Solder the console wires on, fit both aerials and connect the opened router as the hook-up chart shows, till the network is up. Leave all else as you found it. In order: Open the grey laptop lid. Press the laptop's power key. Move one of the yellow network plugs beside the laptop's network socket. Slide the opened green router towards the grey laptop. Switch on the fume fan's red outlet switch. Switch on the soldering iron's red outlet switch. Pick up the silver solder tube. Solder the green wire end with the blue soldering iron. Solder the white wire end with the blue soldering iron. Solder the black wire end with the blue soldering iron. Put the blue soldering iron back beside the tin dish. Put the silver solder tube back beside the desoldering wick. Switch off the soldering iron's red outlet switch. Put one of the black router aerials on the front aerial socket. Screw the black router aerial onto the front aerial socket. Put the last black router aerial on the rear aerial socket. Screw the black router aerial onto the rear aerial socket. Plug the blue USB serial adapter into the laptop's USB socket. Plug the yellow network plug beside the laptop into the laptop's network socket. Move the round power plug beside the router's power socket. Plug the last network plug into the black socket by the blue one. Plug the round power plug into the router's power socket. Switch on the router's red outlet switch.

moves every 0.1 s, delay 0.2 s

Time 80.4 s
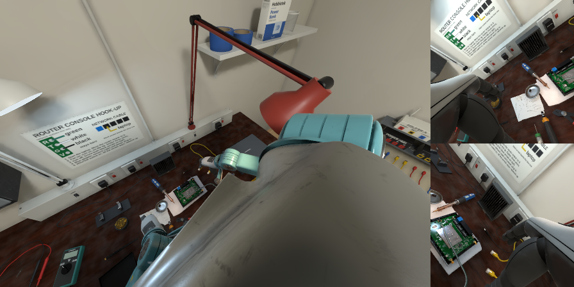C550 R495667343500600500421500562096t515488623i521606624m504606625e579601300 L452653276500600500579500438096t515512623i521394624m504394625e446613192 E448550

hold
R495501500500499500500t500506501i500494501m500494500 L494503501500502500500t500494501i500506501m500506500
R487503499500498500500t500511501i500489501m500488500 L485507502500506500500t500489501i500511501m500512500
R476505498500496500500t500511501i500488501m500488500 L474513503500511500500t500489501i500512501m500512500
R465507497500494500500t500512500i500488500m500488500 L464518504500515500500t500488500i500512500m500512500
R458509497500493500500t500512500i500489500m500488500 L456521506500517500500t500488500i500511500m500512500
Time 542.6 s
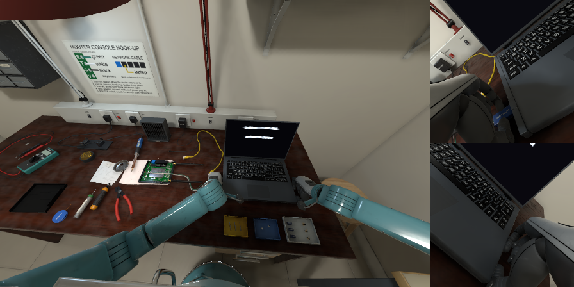C547 R585649315500600500508500600009t516526607i517568608m506535576e627573238 L502649320505600501507501400003t515468607i519440609m505459564e438611258 E503547

hold
hold
hold
hold
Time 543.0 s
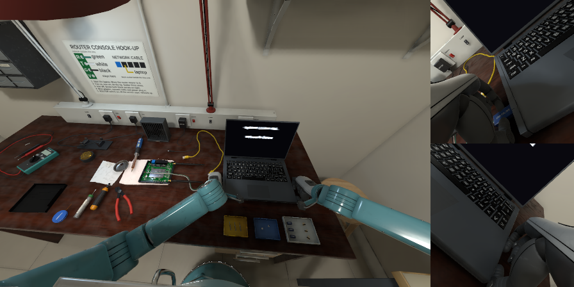C547 R585649315500600500507500600009t516526607i517568608m506535576e627573238 L502649320504600501507501400003t515468607i519440609m506459564e439611258 E503547

hold
hold
hold
hold
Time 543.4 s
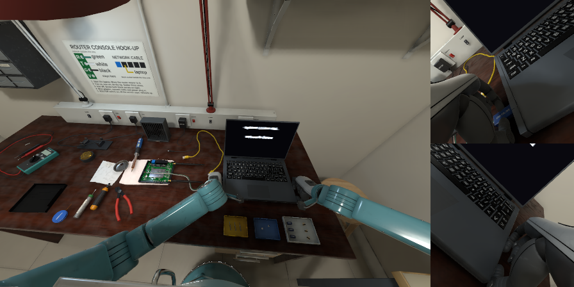C547 R585649315500600500507500600009t516526607i517568608m506535576e627573238 L502649320504600501507501400003t515468607i519440609m505459564e438611258 E503547

Lt503487493i502513492
Lt501496498i501504498
Lt500501500i500499500
Lt500502500
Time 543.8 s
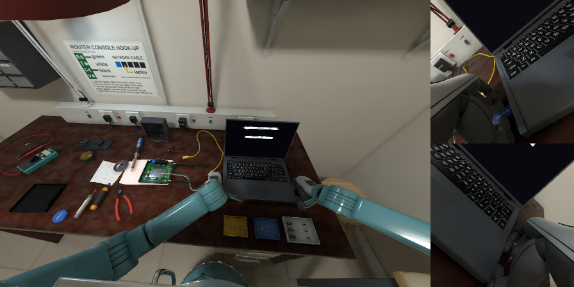C547 R584649315500600500507500600009t516526607i517568608m506535576e627573238 L502649320504600501507501400003t515468607i519440609m506459564e438611258 E503547

Lt500503501i500498500
Lt500503501i500497500
Lt500506500i499492499m500500502
Lt500507499i498491499m501499505
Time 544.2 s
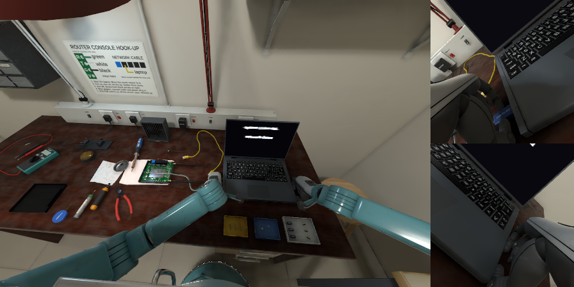C547 R585649315500600500507500600010t516526607i517568608m506535576e627573238 L502649320504600501507501400007t515470607i519438609m506459564e438611258 E503547

Lt501505499i498494499m501500506
Lm501499506
R501499500 L500498500m500498505
R508497501 L500489500t501500500m500497504
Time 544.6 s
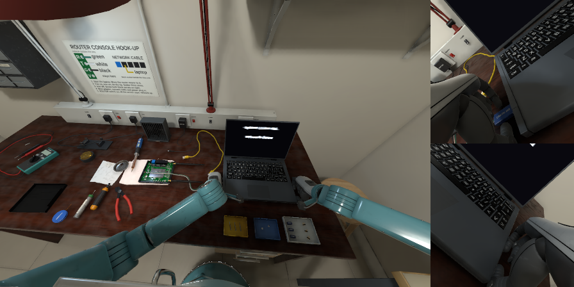C547 R585649315500600500507500600010t516526607i517568608m506535576e627573238 L502649320504600501507501400018t516477606i517429608m506459569e438611258 E503547

R514494501500499500500 L500478500
R518492502 L500470500m500499502
R518491506500499500500 L500467500
R513490516 L500471500
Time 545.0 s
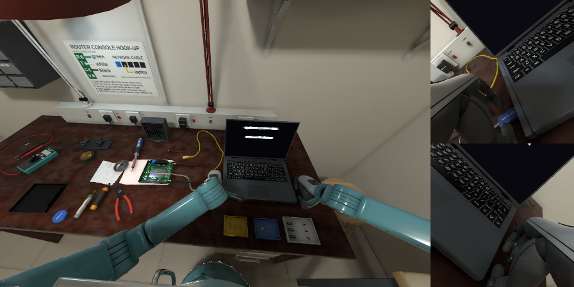C547 R588647315500600500507500600010t517526607i517568608m506535576e629569237 L502643320505600501507501400019t517477606i517429608m506456574e439611259 E503547

R508489527 L500478500e503496509
R504487537 L500489500
R504485543
R504484543 L500500500
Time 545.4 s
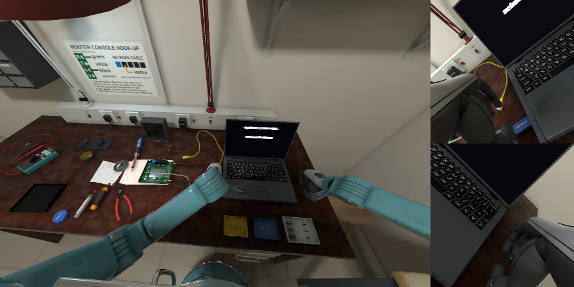C547 R593643323500600500506500600010t517526607i517568608m506535576e628569242 L502632320505600501507501400019t517477606i517429608m506456574e440609262 E503547

R504486538e490502526
R503490529
R502493519
R501496509
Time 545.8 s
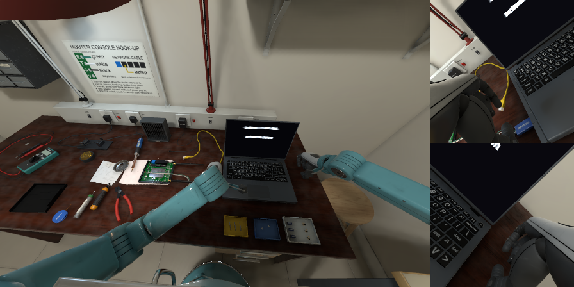C547 R595637340500600500506500600010t517526607i517568608m506535576e624571252 L502632320504600501507501400019t517477606i517429608m506456574e441609262 E503547

hold
hold
hold
hold
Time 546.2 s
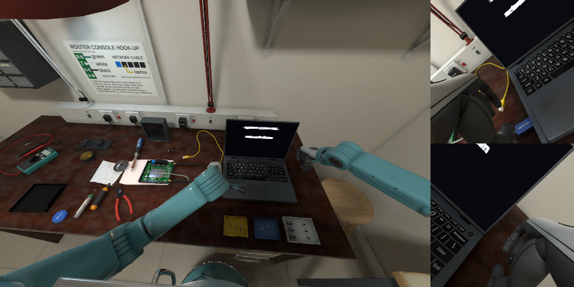C547 R595635344500600500506500600010t517526607i517568608m506535576e623571254 L502632320504600501507501400019t517477606i517429608m506456574e441609262 E503547

hold
hold
hold
hold
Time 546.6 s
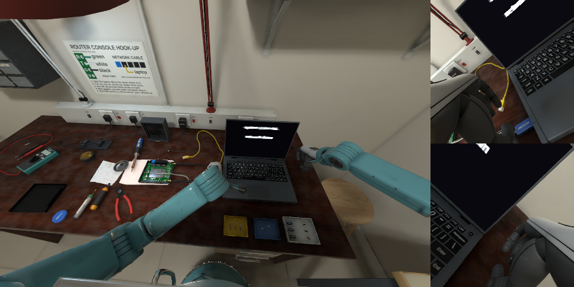C547 R595635344500600500506500600010t517526607i517568608m506535576e623571254 L502632320504600501507501400019t517477606i517429608m506456574e441609262 E503547

hold
hold
hold
hold
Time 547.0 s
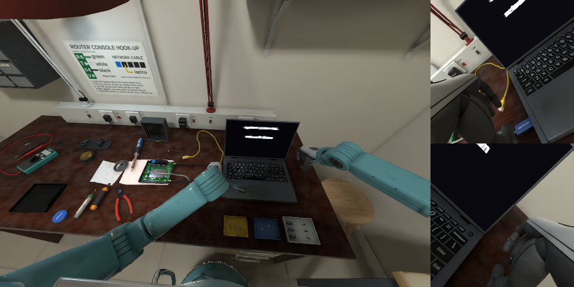C547 R595635344500600500506500600010t517526607i517568608m506535576e623571254 L502632320504600501507501400019t517477606i517429608m506456574e441609262 E503547

hold
hold
hold
hold
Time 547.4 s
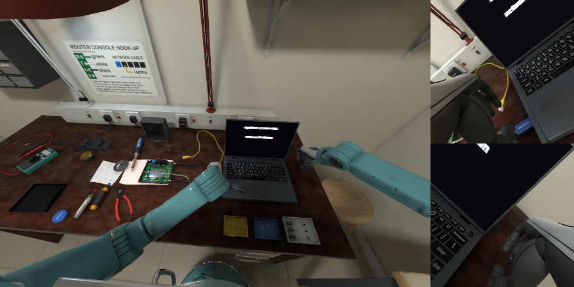C547 R595635344500600500506500600010t517526607i517568608m506535576e623571254 L502632320504600501507501400019t517477606i517429608m506456574e441609262 E503547

hold
hold
hold
hold
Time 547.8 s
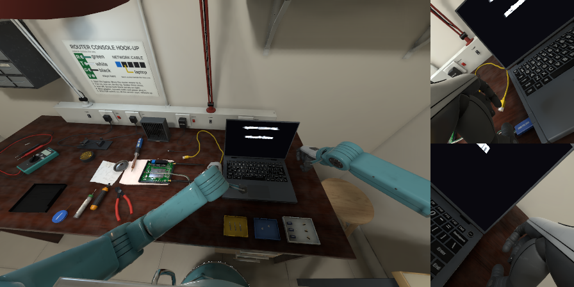C547 R595635344500600500506500600010t517526607i517568608m506535576e623571254 L502632320504600501507501400019t517477606i517429608m506456574e441609262 E503547

hold
hold
hold
hold
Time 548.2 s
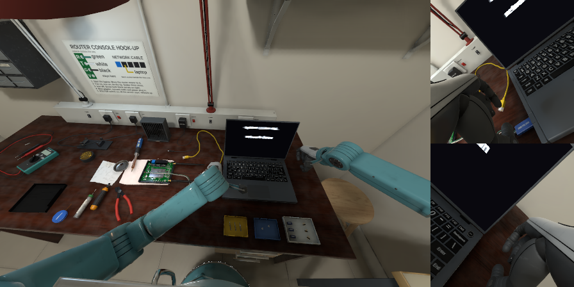C547 R595635344500600500506500600010t517526607i517568608m506535576e623571254 L502632320504600501507501400019t517477606i517429608m506456574e441609262 E503547

hold
hold
hold
hold
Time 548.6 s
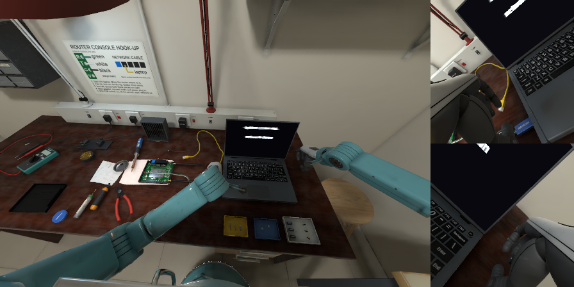C547 R595635344500600500506500600010t517526607i517568608m506535576e623571254 L502632320504600501507501400019t517477606i517429608m506456574e441609262 E503547

hold
hold
hold
hold
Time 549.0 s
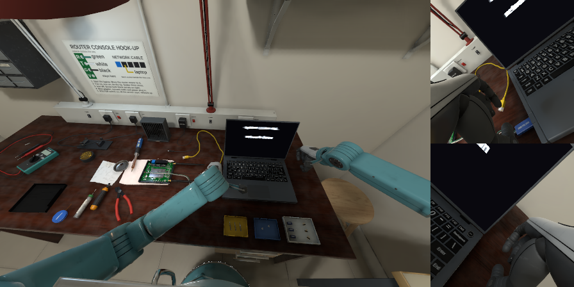C547 R595635344500600500506500600010t517526607i517568608m506535576e623571254 L502632320504600501507501400019t517477606i517429608m506456574e441609262 E503547

hold
hold
hold
hold
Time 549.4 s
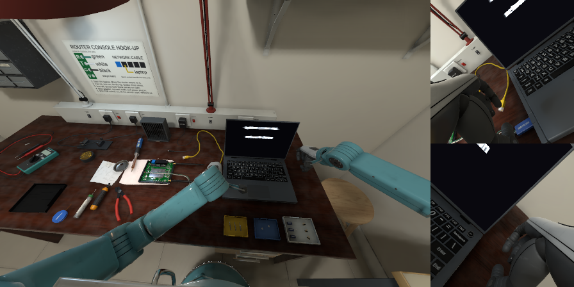C547 R595635344500600500506500600010t517526607i517568608m506535576e623571254 L502632320504600501507501400019t517477606i517429608m506456574e441609262 E503547

hold
hold
hold
hold
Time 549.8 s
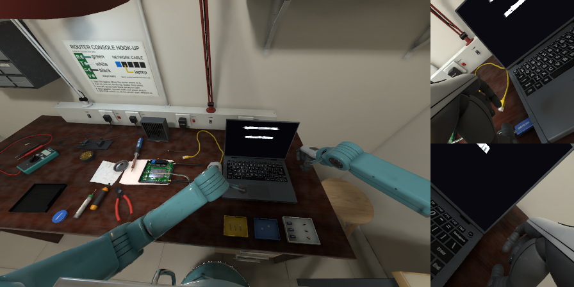C547 R595635344500600500506500600010t517526607i517568608m506535576e623571254 L502632320504600501507501400019t517477606i517429608m506456574e441609262 E503547

hold
hold
hold
hold
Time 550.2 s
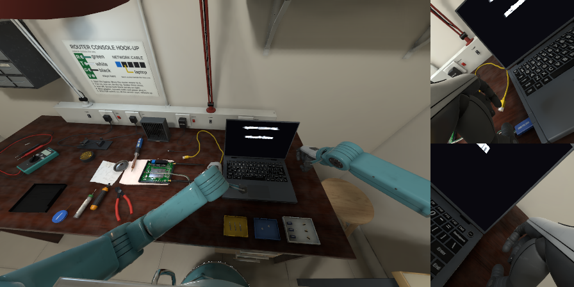C547 R595635344500600500506500600010t517526607i517568608m506535576e623571254 L502632320504600501507501400019t517477606i517429608m506456574e441609262 E503547

hold
hold
hold
hold
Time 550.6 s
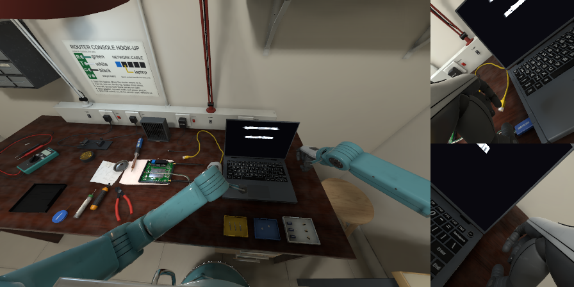C547 R595635344500600500506500600010t517526607i517568608m506535576e623571254 L502632320504600501507501400019t517477606i517429608m506456574e441609262 E503547

hold
hold
hold
hold
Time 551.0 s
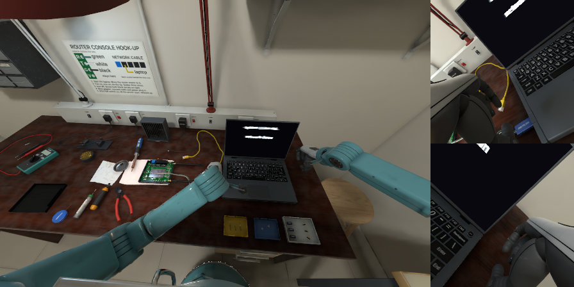C547 R595635344500600500506500600010t517526607i517568608m506535576e623571254 L502632320504600501507501400019t517477606i517429608m506456574e441609262 E503547

hold
hold
hold
hold
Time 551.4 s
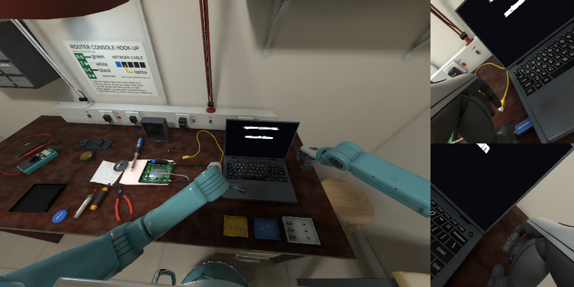C547 R595635344500600500506500600010t517526607i517568608m506535576e623571254 L502632320504600501507501400019t517477606i517429608m506456574e441609262 E503547

hold
hold
hold
hold
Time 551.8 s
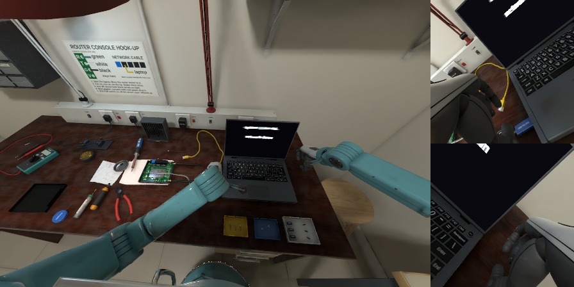C547 R595635344500600500506500600010t517526607i517568608m506535576e623571254 L502632320504600501507501400019t517477606i517429608m506456574e441609262 E503547

hold
hold
hold
hold
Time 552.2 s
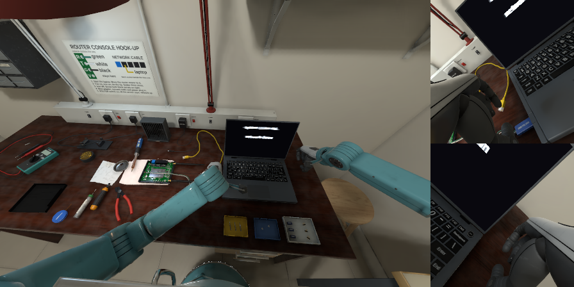C547 R595635344500600500506500600010t517526607i517568608m506535576e623571254 L502632320504600501507501400019t517477606i517429608m506456574e441609262 E503547

hold
R500499500 L500499500
Re502502501 Le501505503
Re504506501 Le503510505
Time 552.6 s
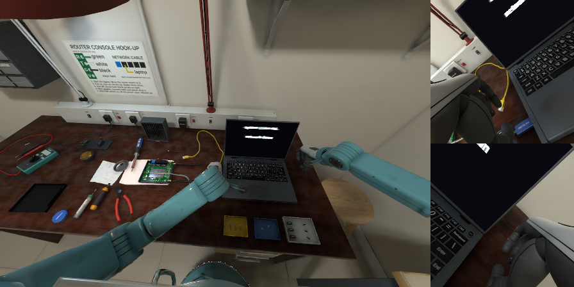C547 R595635344500600500506500600010t517526607i517568608m506535576e623571254 L502632320504600501507501400019t517477606i517429608m506456574e441609262 E503547

Re505509501 L500499500e504514507
Re506509501 Le505516509
Re506510501 Le506517510
Re506511501 L500500501e506518510
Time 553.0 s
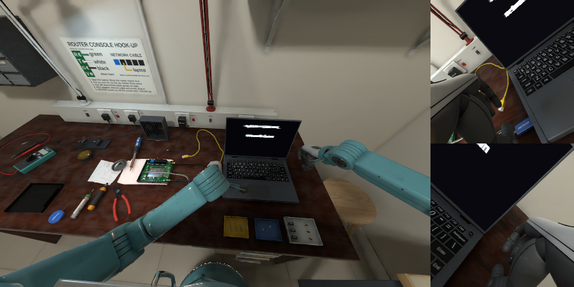C547 R595632342500600500506500600010t517526607i517568608m506535576e625571253 L502629319505600501507501400019t517477606i517429608m506456574e442612264 E503547

Re506510502 Le506516510
R500500500e505509502 L500500500e506514509
R500501500e503507502 Le504511507
Re502505501 L500501500
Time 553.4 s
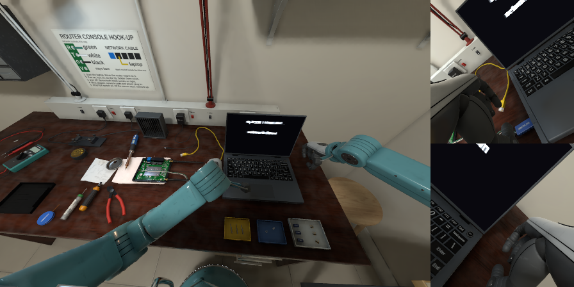C547 R592628340500600500506500600010t517526607i517568608m506535576e624571250 L499624317505600501507501400019t517477606i517429608m506456574e441615266 E503547

hold
hold
hold
hold
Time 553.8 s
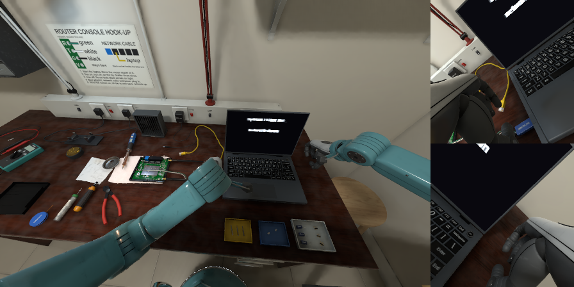C547 R592617333500600500506500600010t517526607i517568608m506535576e625561244 L499614309504600501508501400019t517477606i517429608m506456574e442606259 E503547

L500501500500501500500i500501500
L500501502500507500500t500498500
L499502503501515500500t501494498i501507497m500500499
L498503505501523500500t500498500i500503500m499500500e474497507
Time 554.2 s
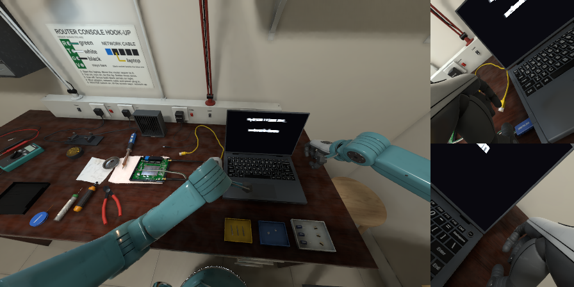C547 R592617333500600500506500600010t517526607i517568608m506535576e625562244 L499614309504600501506501400019t517477606i517430608m506456574e441606259 E503547

L498503506500529500500t501496499i501505498m500500499e464490516
L499503507500531500500t501489497i502510496m500500497e463486517
L498503506500531500500t500500501i500500501m500500501e468487513
L498503506501531500500t500496499i500504499m500500499e473488510
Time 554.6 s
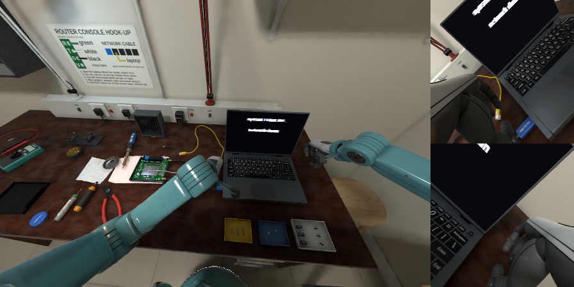C547 R592617333500600500505500600010t517526607i517568608m506535576e625562244 L498615311504600500471502404012t517473606i518435607m506456574e428602264 E503547

L498503507501531500500t500506502i499494503m500500502
L498504507500531500500
L499503507500531500500t500504501
L499503507500531500500
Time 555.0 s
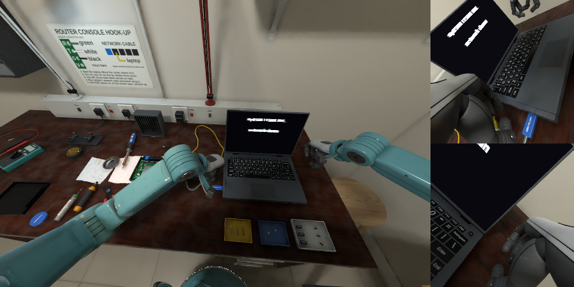C547 R592618333500600500505500600010t517526607i517568608m506535576e625562244 L497617314503600500432502427008t518470605i518437607m506457573e418597269 E503547

L498503507500531500500
L498504507500531500500
L499503506501531500500
L499503506501531500500
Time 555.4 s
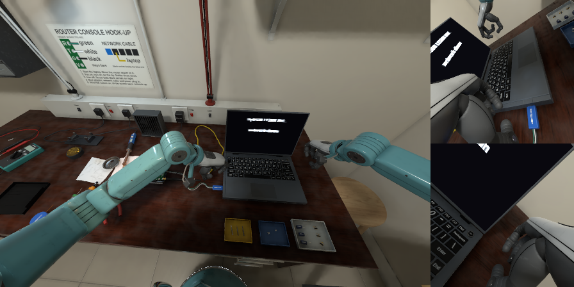C547 R592618333500600500506500600010t517526607i517568608m506535576e625562244 L497618317502600499407501464013t518473606i518434608m506456574e415590275 E503547

L498503506500531500500
L498503506500531500500
L499503506501531500500
L499503506501531501500
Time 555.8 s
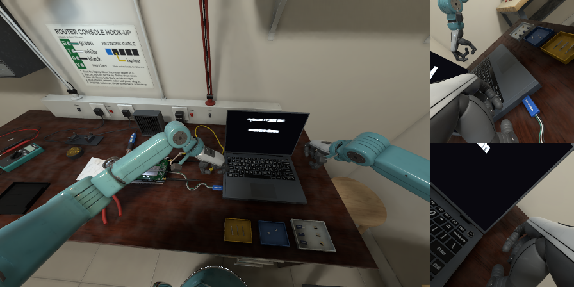C547 R592618333500600500506500600010t517526607i517568608m506535576e625562244 L496620319501600499400501508013t518473606i518434608m506456574e419585282 E503547

L498504507501530501500
L497505513501527501500
L496507518501522501500
L495507519500513500500
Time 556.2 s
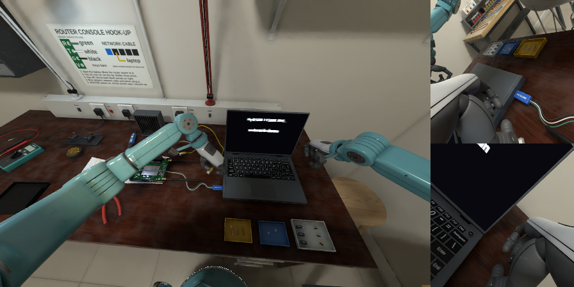C547 R592618333500600500506500600010t517526607i517568608m506535576e625562244 L495621322501600500414501550013t518473606i518434608m506456574e429579289 E503547

L495506517500505500500
L497503511
L499501504
hold
